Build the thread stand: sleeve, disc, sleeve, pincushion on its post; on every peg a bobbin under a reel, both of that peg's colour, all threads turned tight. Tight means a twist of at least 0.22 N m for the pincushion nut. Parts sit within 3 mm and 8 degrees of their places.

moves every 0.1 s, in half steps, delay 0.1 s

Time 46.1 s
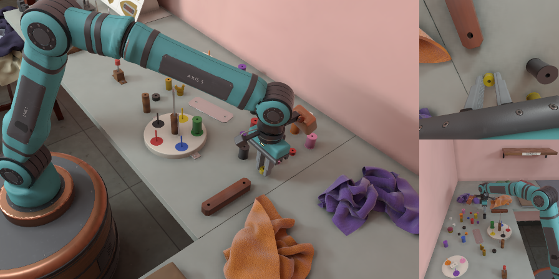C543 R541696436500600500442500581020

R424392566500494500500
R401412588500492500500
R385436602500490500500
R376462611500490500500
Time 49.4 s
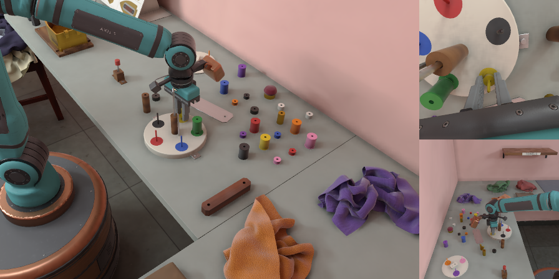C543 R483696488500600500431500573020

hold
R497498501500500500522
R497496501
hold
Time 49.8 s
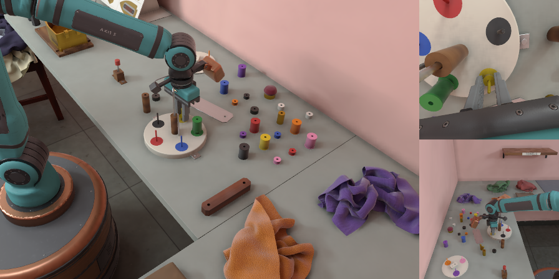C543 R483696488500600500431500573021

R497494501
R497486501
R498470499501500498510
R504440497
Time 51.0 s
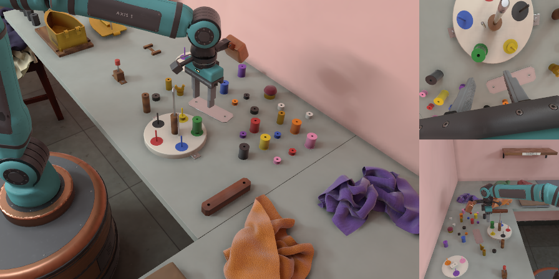C543 R502674481500600500431500573052

R645526439
R643534440
R636540443
R617544451
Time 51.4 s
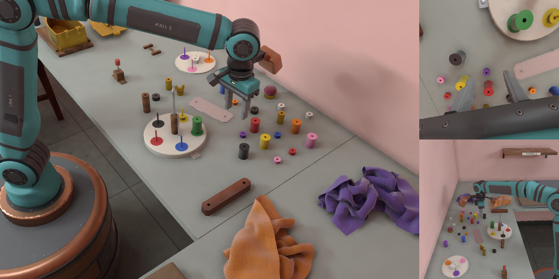C543 R525677471500600500431500573052

R594544459
R563538475
R537530486
R517520493
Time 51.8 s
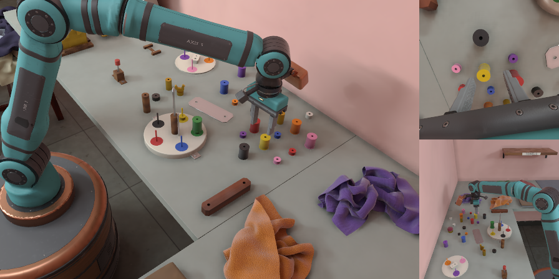C543 R542685464500600500431500573052

hold
hold
hold
hold
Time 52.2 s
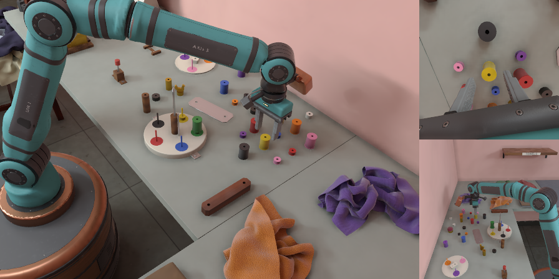C543 R545687463500600500431500573052

R497506501
R497516501
R498532499
R498540499
R498538499
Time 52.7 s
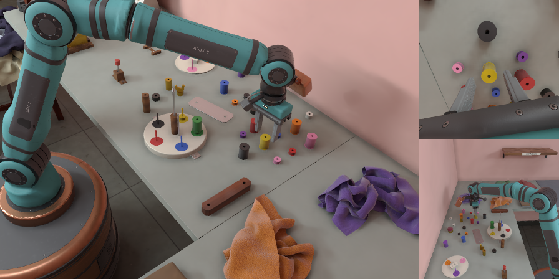C543 R545690463500600500431500573052

R497528501
R497514501
R497506501500500500460
R497502501500500500460
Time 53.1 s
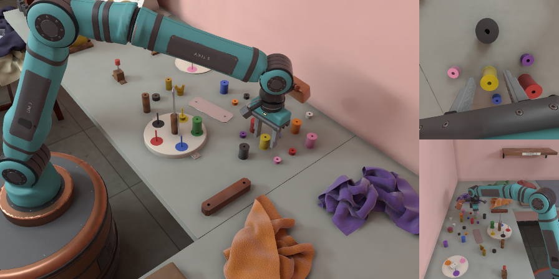C543 R545695463500600500431500573052

R497500501500500500460
R497500501500500500471
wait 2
R497498501
R496486500
R495472502
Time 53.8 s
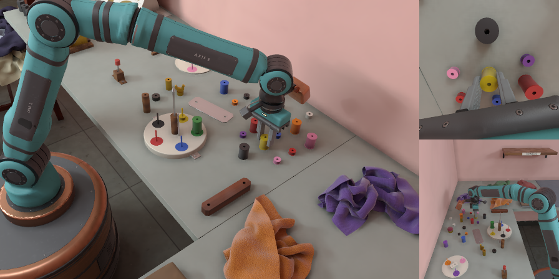C543 R545696463500600500431500573028

R486442504
R475416509
R446400521
R420396532
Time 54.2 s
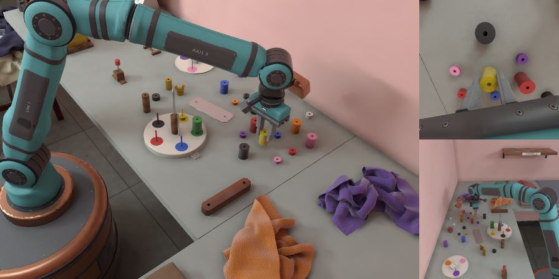C543 R543689464500600500431500573028

R391412544
R374428551
R362448556
R356462558
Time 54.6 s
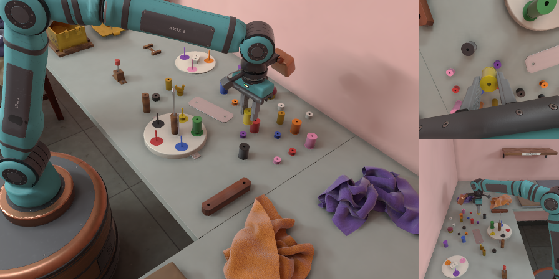C543 R529675470501600500431500573028

R354476558
R353484560
R356496559
R362508556
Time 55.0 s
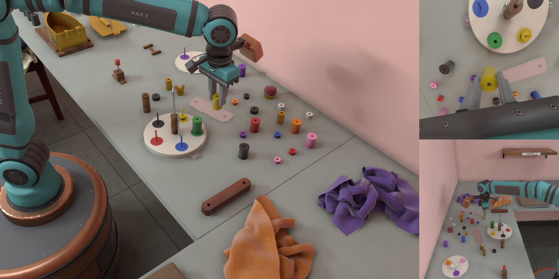C543 R506670479501600500431501573028

R383524547
R409536536
R440540523
R466534514
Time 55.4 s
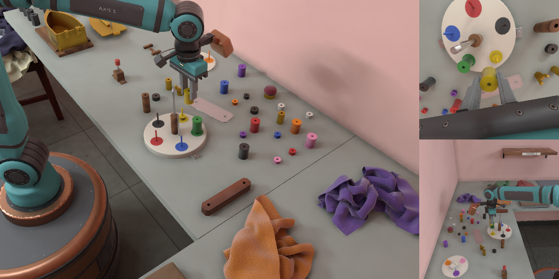C543 R486673487501600500431501573028

R483522507
hold
hold
hold
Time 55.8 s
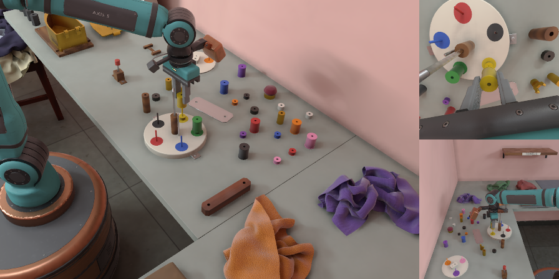C543 R482678488500600500431500573028

hold
R498500499
R498504499
R498508499
R498512499
R497516501
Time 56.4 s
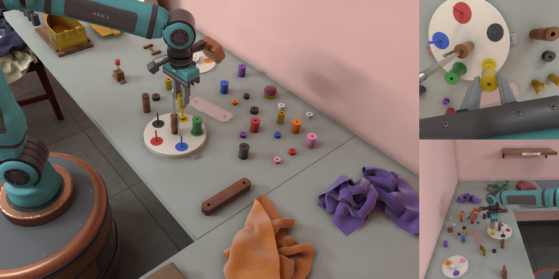C543 R482679488500600500431500573028

R497520501
R497530501
R497538501
R497538501
